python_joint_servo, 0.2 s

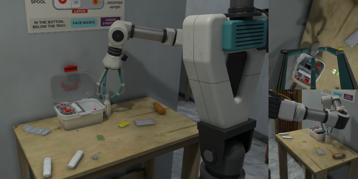R joints 82 22 -74 84 -113 87 69, 631 31 100, 20 9 -98, -96 19 -18, 42, tips 0 -27 199, 24 14 200, -24 13 200. Torso joints 250. Base. Camera -397 578 558, 78 -53 -35, -55 -83 3
arm.servo_j([1.425, 0.380, -1.299, 1.466, -1.977, 1.520, 1.212])
arm.gripper.move(0.042)
arm.move_thumb(0.000, -0.027, 0.199)
arm.move_index(0.024, 0.014, 0.200)
arm.move_middle(-0.024, 0.013, 0.200)
torso.move(0.250)
base.move(0.000, 0.000, 0.000)

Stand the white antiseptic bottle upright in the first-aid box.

arm.servo_j([1.420, 0.381, -1.290, 1.447, -1.953, 1.520, 1.193])
arm.move_index(0.024, 0.014, 0.199)
